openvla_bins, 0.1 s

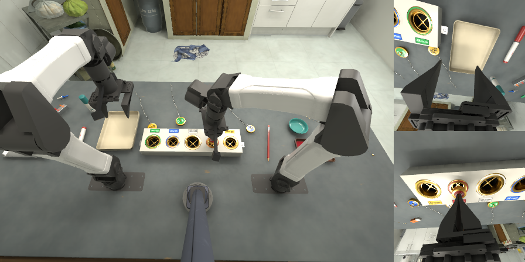R 60 29 623, -2 32 95, -99 12 -6, 2. L -289 -57 600, 0 52 86, -100 -1 1, 75. Camera 629, 0 -51 -86

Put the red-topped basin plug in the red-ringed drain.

129 131 131 128 128 128 0 128 128 128 128 128 128 255
